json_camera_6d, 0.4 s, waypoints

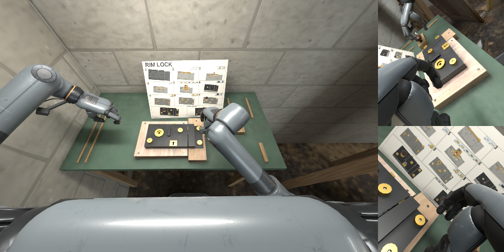R 82 -3 582, -2 53 85, -24 -83 51, 58, tips 17 10 124, 27 84 125, 6 84 124, -13 40 66. L -337 -18 542, -1 55 83, -100 0 -1, 27, tips 17 -16 108, 27 -76 109, 6 -43 75, -13 -40 66. Base. Camera 1454, 0 -55 -84
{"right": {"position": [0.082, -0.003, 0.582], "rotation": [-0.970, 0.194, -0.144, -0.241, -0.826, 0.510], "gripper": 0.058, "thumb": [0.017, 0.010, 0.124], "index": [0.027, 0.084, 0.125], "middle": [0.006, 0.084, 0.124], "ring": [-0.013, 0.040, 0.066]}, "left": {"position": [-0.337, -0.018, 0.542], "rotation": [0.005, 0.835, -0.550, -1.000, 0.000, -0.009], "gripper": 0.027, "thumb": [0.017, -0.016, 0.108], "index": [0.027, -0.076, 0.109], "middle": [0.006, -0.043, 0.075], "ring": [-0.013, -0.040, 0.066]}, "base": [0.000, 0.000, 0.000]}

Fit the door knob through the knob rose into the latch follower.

{"right": {"position": [0.168, -0.034, 0.597], "rotation": [-0.886, 0.385, -0.258, -0.463, -0.758, 0.460], "gripper": 0.057, "thumb": [0.017, 0.010, 0.124], "index": [0.027, 0.084, 0.125], "middle": [0.006, 0.084, 0.124], "ring": [-0.013, 0.040, 0.067]}, "left": {"position": [-0.337, -0.019, 0.542], "rotation": [0.005, 0.835, -0.550, -1.000, -0.001, -0.010], "gripper": 0.027, "thumb": [0.017, -0.017, 0.108], "index": [0.026, -0.076, 0.109], "middle": [0.006, -0.043, 0.075], "ring": [-0.013, -0.040, 0.066]}, "base": [0.000, 0.000, -0.001]}
